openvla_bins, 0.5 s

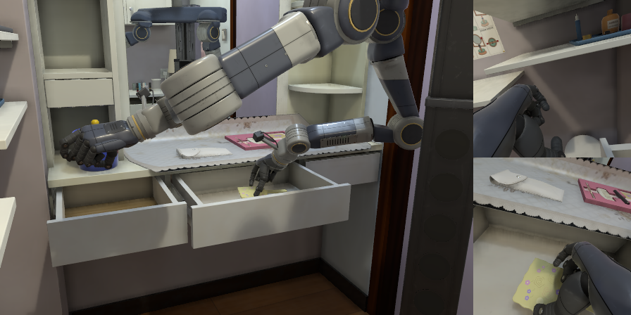R 55 98 1315, -40 90 18, -19 -27 95, 46, tips 16 4 125, 15 86 119, 6 43 69, -10 41 61, -21 40 55. L -332 16 890, -57 74 36, 71 22 67, 30, tips 16 -16 107, 16 -77 108, 6 -44 74, -10 -40 66, -21 -39 60. Base. Camera 1143, 0 -96 -27

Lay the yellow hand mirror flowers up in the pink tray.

128 71 111 128 128 128 83 129 133 127 129 124 127 128 128 127 128 128 127 128 129 127 128 128 128 128 128 128 80 128 128 128 128 128 128 128 128 128 128 128 128 128 128 128 128 128 128
